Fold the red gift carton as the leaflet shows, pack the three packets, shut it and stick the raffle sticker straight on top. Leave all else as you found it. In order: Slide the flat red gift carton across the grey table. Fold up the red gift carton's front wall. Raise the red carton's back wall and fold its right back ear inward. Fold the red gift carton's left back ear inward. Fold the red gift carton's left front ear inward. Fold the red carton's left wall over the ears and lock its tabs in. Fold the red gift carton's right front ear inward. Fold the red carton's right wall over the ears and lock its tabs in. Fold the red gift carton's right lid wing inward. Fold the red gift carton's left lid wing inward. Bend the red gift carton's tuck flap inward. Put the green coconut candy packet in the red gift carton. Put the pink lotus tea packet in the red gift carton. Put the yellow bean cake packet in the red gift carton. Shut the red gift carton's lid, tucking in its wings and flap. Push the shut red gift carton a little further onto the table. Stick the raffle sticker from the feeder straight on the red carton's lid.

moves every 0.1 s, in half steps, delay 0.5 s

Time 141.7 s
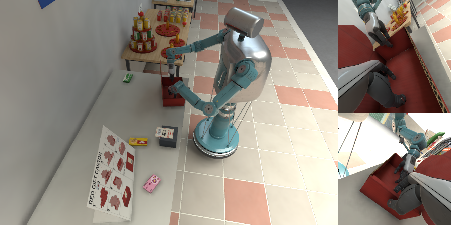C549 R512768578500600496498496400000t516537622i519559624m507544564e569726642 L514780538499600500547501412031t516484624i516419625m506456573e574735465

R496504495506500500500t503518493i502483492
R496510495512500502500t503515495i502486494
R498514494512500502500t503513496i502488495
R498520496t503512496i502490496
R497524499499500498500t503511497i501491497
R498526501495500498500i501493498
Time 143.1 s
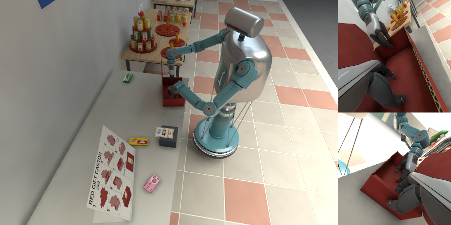C549 R512770577499600499499499400000t516535624i517554623m507546561e568727641 L514780538499600500548501412031t515483624i515418625m506456573e574735465

hold
R502530504
Rt501513496i501495498
R502524504t501514495i501494497 L506530493
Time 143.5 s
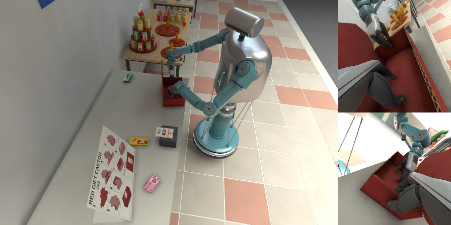C549 R512770577499600499499499400001t516534624i517553623m507546560e568727640 L514780538499600500548501412031t515483624i515418625m506456573e573735465

R502520504 L505524491
R502516504 L505520491
R499514503501502497500 L501516493
R492514501501506497500i501493498 L491516493499504498500
R485514500501508497500 L475516493500508500500
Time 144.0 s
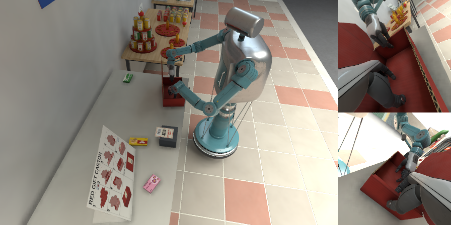C549 R512770577499600499499499400001t516534624i517554623m507546560e568727641 L514780538499600500548500412031t515483624i515418625m506456573e573735465

R475514497499510498500 L462516492500510500500t498506500
R471514497499512498500 L457516490500510500500
R478516500501510497500 L468518492500508500500
R488516503501506497500 L484520494
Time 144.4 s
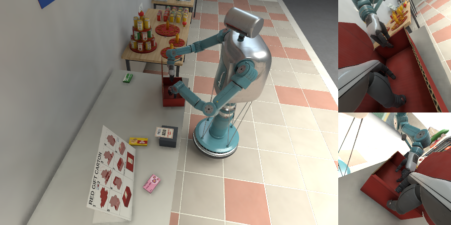C549 R512770577499600500498500400001t516534624i517554623m507546561e568727641 L513780538500600500547500412035t517486624i516417625m506456573e573735465

L494524496
L498528494
L498530494
hold
